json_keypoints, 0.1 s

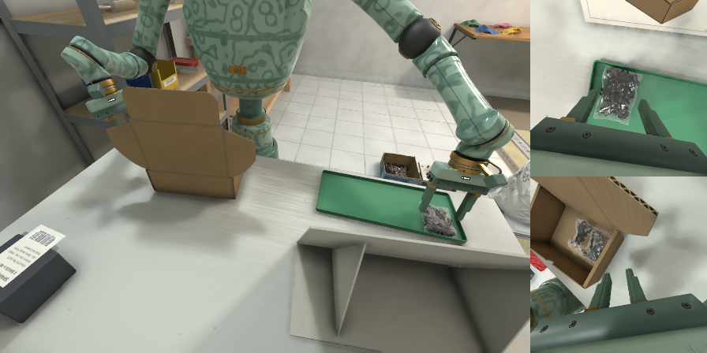R 422 -222 931, 14 35 -93, 76 -64 -13, 26. L 420 610 838, 24 -2 -97, -8 -100 0, 72. Base. Camera 903 255 1297, -73 -15 -66, -22 98 1
{"right": {"points": [405.8, -263.6, 1042.1, 404.9, -207.1, 933.8, 439.9, -236.5, 927.9]}, "left": {"points": [390.8, 611.9, 954.4, 416.1, 563.9, 838.0, 423.4, 655.8, 838.1]}, "base": [0.0, 0.0, 0.000]}

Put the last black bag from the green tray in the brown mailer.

{"right": {"points": [405.6, -263.9, 1042.1, 404.7, -207.3, 933.8, 439.7, -236.8, 927.9]}, "left": {"points": [394.9, 612.1, 940.1, 417.3, 563.6, 823.2, 424.4, 655.5, 822.8]}, "base": [0.0, -0.1, 0.000]}
